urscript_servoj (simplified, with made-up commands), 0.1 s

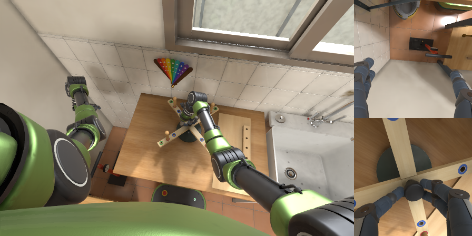R joints -25 23 61 27 -91 76, 536 18 121, 12 -17 -98, 61 -77 20, 26, tips 0 -23 145, 12 20 146, -12 20 146. L joints 41 32 51 -27 -113 -45, 443 594 158, 0 0 -100, -100 0 0, 126, tips 0 75 145, 12 -74 147, -12 -74 147. Torso joints 836. Camera 98 16 1002, 46 9 -88, 19 -98 0
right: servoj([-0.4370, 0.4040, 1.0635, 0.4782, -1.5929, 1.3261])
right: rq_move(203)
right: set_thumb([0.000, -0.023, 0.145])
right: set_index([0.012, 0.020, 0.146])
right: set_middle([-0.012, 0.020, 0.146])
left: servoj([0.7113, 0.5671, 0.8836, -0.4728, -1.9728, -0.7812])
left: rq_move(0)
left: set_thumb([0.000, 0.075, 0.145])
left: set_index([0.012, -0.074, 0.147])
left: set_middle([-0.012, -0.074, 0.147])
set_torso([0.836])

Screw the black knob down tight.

right: servoj([-0.4374, 0.3463, 1.1507, 0.4604, -1.2767, 1.9735])
right: rq_move(233)
right: set_thumb([0.000, -0.011, 0.142])
right: set_index([0.012, 0.013, 0.144])
right: set_middle([-0.012, 0.013, 0.144])
left: servoj([0.7110, 0.5652, 0.8875, -0.4732, -1.9743, -0.7817])
